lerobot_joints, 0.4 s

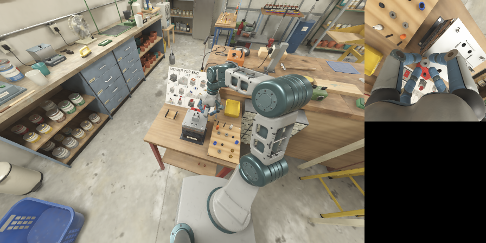R joints 34 -64 17 98 0 64 -46, 532 103 184, 0 0 -100, 23 97 0, 31, tips 0 -25 157, 25 0 157, 0 25 158, -25 0 157. Torso joints 581. Base. Camera 13 175 749, 60 10 -80, 16 -99 0
{"j1.pos": 33.6, "j2.pos": -64.0, "j3.pos": 17.3, "j4.pos": 98.3, "j5.pos": 0.1, "j6.pos": 64.5, "j7.pos": -46.4, "grip.pos": 19, "thumb_x.pos": 0.0, "thumb_y.pos": -25.2, "thumb_z.pos": 157.2, "index_x.pos": 25.1, "index_y.pos": 0.0, "index_z.pos": 157.1, "middle_x.pos": 0.0, "middle_y.pos": 25.0, "middle_z.pos": 157.9, "ring_x.pos": -25.3, "ring_y.pos": 0.0, "ring_z.pos": 157.4, "t1.pos": 581.0, "forward.pos": 0.0, "left.pos": 0.0, "turn_left.pos": 0.0}

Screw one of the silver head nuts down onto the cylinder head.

{"j1.pos": 35.5, "j2.pos": -66.0, "j3.pos": 18.3, "j4.pos": 97.0, "j5.pos": -0.1, "j6.pos": 64.8, "j7.pos": -96.8, "grip.pos": 20, "thumb_x.pos": 0.0, "thumb_y.pos": -24.7, "thumb_z.pos": 157.3, "index_x.pos": 25.2, "index_y.pos": 0.0, "index_z.pos": 157.1, "middle_x.pos": 0.0, "middle_y.pos": 25.1, "middle_z.pos": 157.8, "ring_x.pos": -24.7, "ring_y.pos": 0.0, "ring_z.pos": 157.3, "t1.pos": 581.0, "forward.pos": 0.0, "left.pos": 0.0, "turn_left.pos": 0.0}
